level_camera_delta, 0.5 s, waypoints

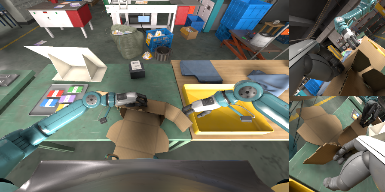R 244 452 204, 0 100 1, -100 0 8, 47, tips 15 16 124, 20 77 126, 4 78 125. L -6 414 242, 65 75 11, -75 66 -12, 0, tips 14 -53 121, 22 -57 126, 3 -56 127. Base. Head 0 54. Camera 1379, 0 81 58, 100 0 0

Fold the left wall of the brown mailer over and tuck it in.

R428503456511483500501t500500500i501501500m500500500 L500510501499500502501t502504502i499508497m500505498 B500500500 E499500
